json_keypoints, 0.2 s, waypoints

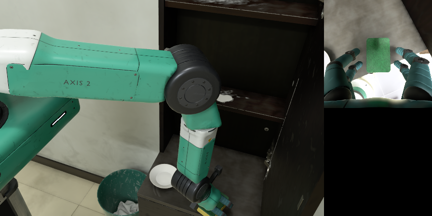R 451 346 604, 19 49 -85, 93 -36 0, 82, tips 18 -49 147, 18 49 147, -18 49 147, -18 -49 147. Camera 502 -217 1394, -29 74 -61, 93 37 0
{"arm": {"points": [428.6, 287.6, 706.7, 403.7, 364.3, 604.2, 498.9, 327.3, 604.3], "thumb": [18.4, -49.4, 146.7], "index": [18.4, 48.7, 146.8], "middle": [-18.4, 48.7, 146.8], "ring": [-18.4, -48.7, 146.8]}}

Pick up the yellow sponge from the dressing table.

{"arm": {"points": [430.0, 291.4, 691.6, 406.3, 367.9, 589.2, 499.7, 331.5, 589.4], "thumb": [18.4, -50.4, 146.7], "index": [18.4, 45.7, 146.9], "middle": [-18.4, 45.7, 146.9], "ring": [-18.4, -45.7, 146.8]}}
